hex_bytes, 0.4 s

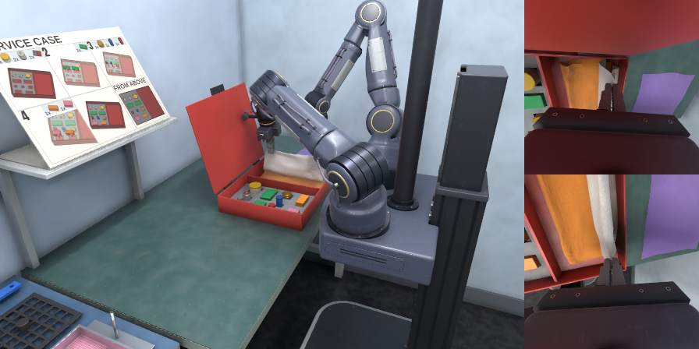R 199 543 1312, 11 97 23, 42 -26 87, 3. L 23 543 1397, 11 97 23, 42 -26 87, 2. Base. Camera 657, -1 42 91, 100 3 0

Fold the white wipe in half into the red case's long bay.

7F96868E67A08007FFF657FC6848E679B7F4817FCA800800800
